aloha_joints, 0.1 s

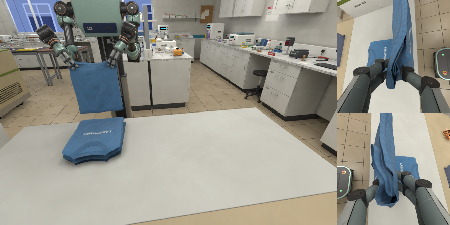R joints 10 -1 121 35 -105 11, 492 -103 1189, 32 57 -75, 92 -1 39, 2, tips 0 -15 147, 12 4 148, -12 6 147. L joints 11 -4 122 29 -109 9, 491 103 1190, 32 -51 -80, -92 1 -38, 3, tips 0 13 147, 12 -7 147, -12 -8 147. Torso joints 940. Base. Camera 1523 315 1412, -87 11 -48, 13 99 -1
[0.200, -0.065, 2.128, 0.508, -1.904, 0.156, 0.03, 0.000, 0.013, 0.147, 0.012, -0.007, 0.147, -0.012, -0.008, 0.147, 0.183, -0.017, 2.113, 0.618, -1.837, 0.190, 0.02, 0.000, -0.015, 0.147, 0.012, 0.004, 0.148, -0.012, 0.006, 0.147, 0.940, 0.000, 0.000, 0.000]

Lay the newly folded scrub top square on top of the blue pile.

[0.200, -0.057, 2.128, 0.517, -1.902, 0.161, 0.00, 0.000, -0.007, 0.137, 0.012, 0.008, 0.140, -0.012, 0.008, 0.140, 0.184, -0.023, 2.113, 0.612, -1.841, 0.187, 0.00, 0.000, 0.008, 0.136, 0.012, -0.013, 0.139, -0.012, -0.009, 0.140, 0.940, 0.003, -0.011, 0.005]
